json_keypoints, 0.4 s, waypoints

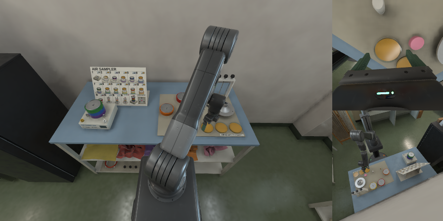R 443 -279 813, 0 0 -100, 71 -70 0, 105. Base. Head 1 49. Camera -91 0 1571, 65 1 -76, 2 -100 0
{"arm": {"points": [442.6, -279.4, 933.1, 398.4, -235.1, 813.3, 487.0, -323.1, 813.0]}, "base": [0.0, 0.0, 0.000], "head": [0.018, 0.859]}

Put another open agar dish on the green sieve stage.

{"arm": {"points": [441.4, -280.2, 908.6, 397.1, -235.7, 788.7, 485.7, -323.7, 788.4]}, "base": [-0.1, 0.5, 0.000], "head": [0.016, 0.859]}
